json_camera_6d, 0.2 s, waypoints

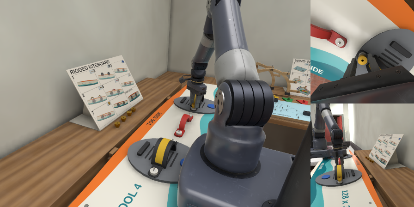R 213 3 1023, -3 91 41, -43 -39 82, 36. Base. Camera 477, 3 -91 -42
{"arm": {"position": [0.213, 0.003, 1.023], "rotation": [-0.903, 0.150, -0.403, -0.429, -0.386, 0.817], "gripper": 0.036}, "base": [0.000, 0.000, 0.000]}

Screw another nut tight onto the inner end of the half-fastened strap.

{"arm": {"position": [0.213, 0.003, 1.023], "rotation": [-0.574, 0.320, -0.753, -0.818, -0.258, 0.514], "gripper": 0.030}, "base": [0.000, 0.000, 0.000]}
